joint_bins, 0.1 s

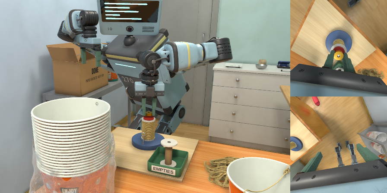R joints 153 8 -83 87 118 -101 84, 431 29 294, 0 0 -100, 0 -100 0, 110. L joints 10 111 26 113 108 -83 80, 439 428 142, 0 0 -100, -77 64 -1, 27. Torso joints 294. Base. Camera 1157 1096 485, -69 -67 -27, -70 72 2

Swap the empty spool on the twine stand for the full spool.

128 128 128 128 128 128 128 255 126 127 131 128 127 127 83 0 128 128 128 128
